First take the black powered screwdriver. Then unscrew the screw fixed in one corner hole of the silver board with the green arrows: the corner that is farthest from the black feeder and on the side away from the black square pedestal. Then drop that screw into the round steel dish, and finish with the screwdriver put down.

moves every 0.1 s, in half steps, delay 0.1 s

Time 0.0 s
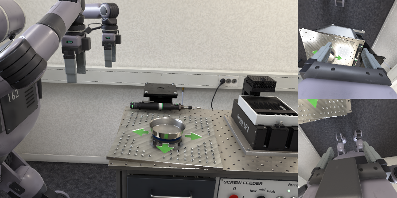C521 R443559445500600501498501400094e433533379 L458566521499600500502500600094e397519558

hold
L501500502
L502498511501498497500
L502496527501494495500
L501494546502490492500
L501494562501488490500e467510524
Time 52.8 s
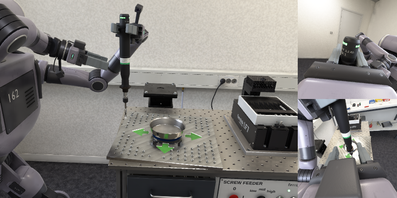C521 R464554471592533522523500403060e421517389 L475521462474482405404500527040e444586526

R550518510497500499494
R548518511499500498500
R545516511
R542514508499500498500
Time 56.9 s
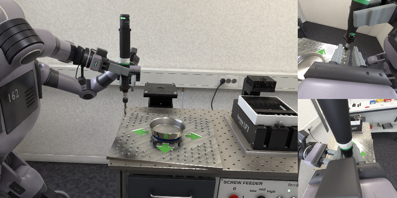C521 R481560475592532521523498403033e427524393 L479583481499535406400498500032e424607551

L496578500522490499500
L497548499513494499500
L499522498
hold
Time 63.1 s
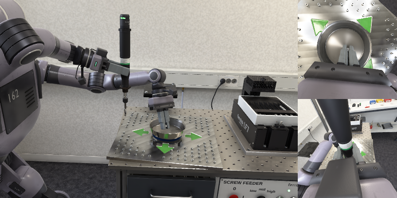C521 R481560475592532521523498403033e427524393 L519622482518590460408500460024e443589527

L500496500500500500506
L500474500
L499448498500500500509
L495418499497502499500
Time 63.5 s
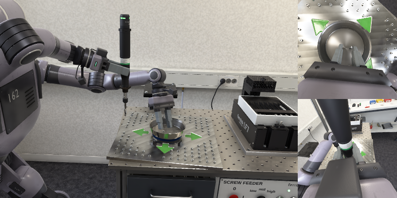C521 R481560475592532521523498403033e427524393 L519621482517590460408500460030e443588527

L487402501494502497504e506460515
L470392504485504495500e498472536
R498496501 L455398506478508494503e486494547
L446402506473512493500e482504549
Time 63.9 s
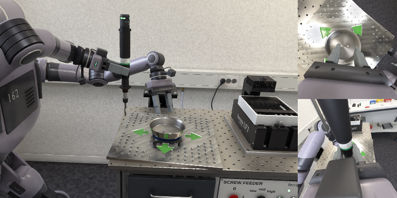C521 R481560475592532521523498403033e427524393 L514599482519587454408500462046e442582533

L441404506470512492503
L437404507470512492500
L437404507470512492503
L435404508468512493500
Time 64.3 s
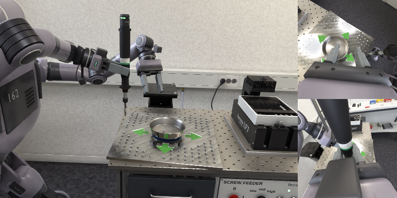C521 R481560475592532521523498403033e427524393 L504581484519576438405499469049e440583541

L435404508468512493503
L437404507468512493500
L437402507469512490503
L435402508469512490500
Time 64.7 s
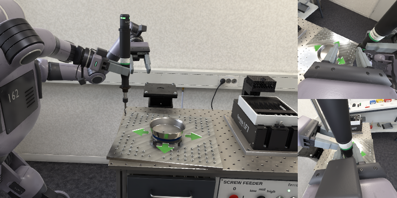C521 R481560475592532521523498403033e427524393 L490561485517559421403498477055e437583546

L438406508470512492500
L448422507475510493500
L462442506481508495500
L479470503
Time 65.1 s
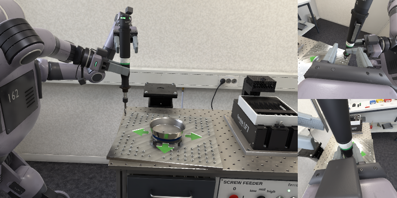C521 R481560475592532521523498403033e427524393 L478543487514541410401501485058e436583549

hold
L499498498
hold
L501500497
L502506487
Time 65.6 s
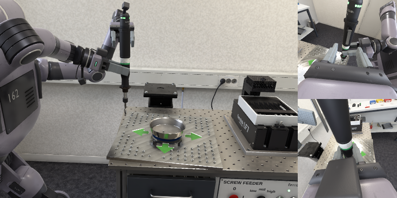C521 R481560475592532521523498403033e427524393 L475539488513537408401501487058e436582549

L507510475500502500497
L507516461
L510518453
L508518454500500500497
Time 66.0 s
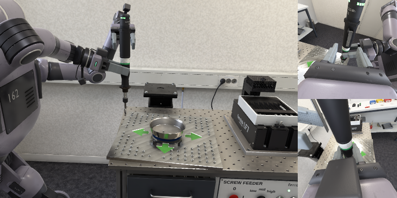C521 R481560475592532521523498403033e427524393 L477541483512537408401501488056e437583546

L506516459500500500497
L504516463
L502514464
L503508477
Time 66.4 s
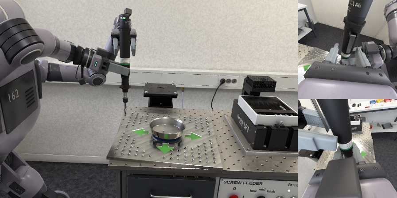C521 R481560475592532521523498403033e427524393 L478544474512537408401501488052e438586543

hold
hold
L498500501500500500460
L498500501500500500460
L498500501500500500460
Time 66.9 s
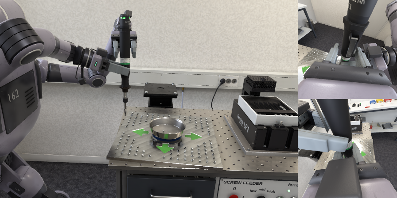C521 R481560475592532521523498403033e427524393 L478545471512537408401501488052e439586541

hold
L499498498500500500490
L499498498500500500490
L499500498500500500490
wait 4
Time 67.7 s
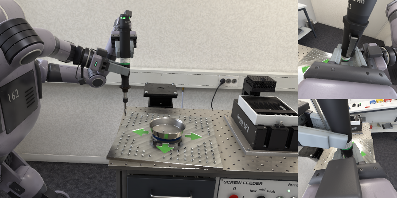C521 R481560475592532521523498403033e427524393 L478545471512537408401501488036e439586541

hold
R498498501502500499527
hold
L500498500
R499500498
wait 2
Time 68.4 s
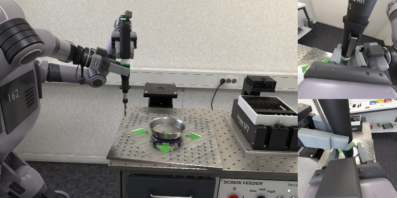C521 R481560475592532521523499403060e427524393 L478546471512537408401500488036e439586541

R486498496
R464488493
R435478484
R414470476
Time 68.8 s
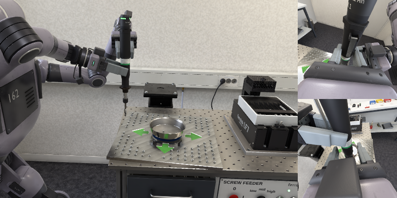C521 R476558474592532522523499403060e424521391 L479546471512537408401501488036e439586541

R422474453 L499502505502500496500
R454486420 L496510514508502491500
R487498394498500501500e482492397 L498520524516506484500
R502504383e481504384 L498528533522510478500
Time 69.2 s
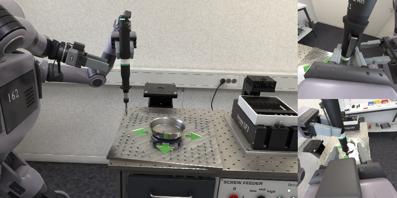C521 R463554464592532522523499403060e420517383 L478547472512539409401504488036e438586542

R504506396e482512393 L498530540525510476500
R504506419 L499532542527510475500
R503504450 L499532542527510475500
L499534542527510475500
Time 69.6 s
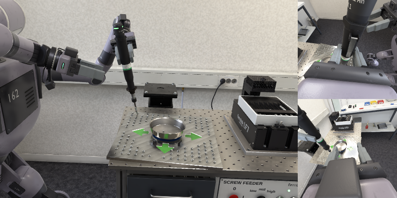C521 R464555442592532522524498403060e416519359 L478555481514555418403524499036e436585548

R500500496 L497532543526510473500
L499532542524510474500e475492540
L500532544526510473500e470484548
L500532544527510475500e472492539
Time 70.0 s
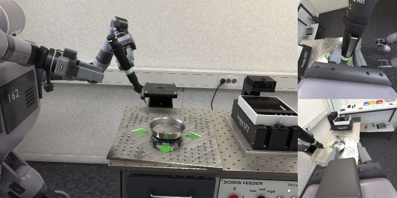C521 R464555440592532522523498403060e416519358 L478561489519565426409539511036e433584553

L501530546527510475500
L503532545527510475500
L506534545528512477500
L507534547526514478500
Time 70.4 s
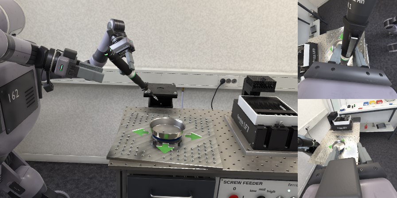C521 R464555440592532521523498403060e416519358 L479569498528574439419552527036e427584560

L509534548527514479500
L511536551527514479500
L513536550528516481500
L517538553529518483500
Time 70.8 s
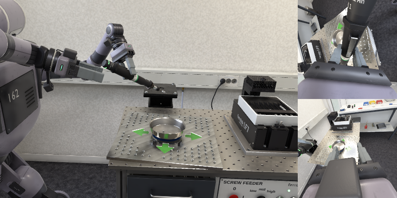C521 R464555441592532521523498403060e416519358 L481577508534580451432557546036e422585564

L521538552530520485500
L524540553530520487500
L528540556531522489500
L533542557530522492500
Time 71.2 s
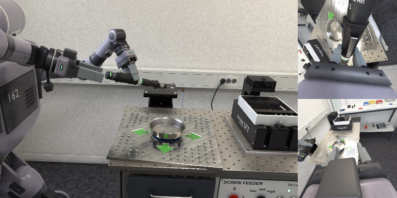C521 R464555441592532521523498403060e416519358 L485586519537585463446552566036e418586567

L535542556530522496500
L537542555531524498500
L539542556532524500500
L542540557531524501500
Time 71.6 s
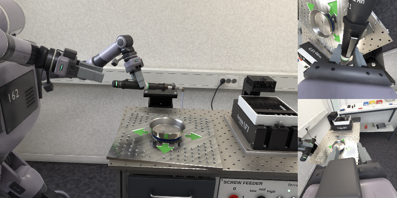C521 R464555441592532521523498403060e416519358 L493596531535591476461537584036e418586567

L543542554531524501500
L542542552531524501500
L540546549531524501500
L538552545531526498500
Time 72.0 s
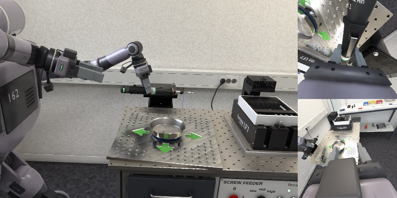C521 R464555441592532521523498403060e416519358 L502606542531595491477517596036e422585564

L533558536529524495500
L526562524525524492500
L517556513520520491500
L511544507516516491500
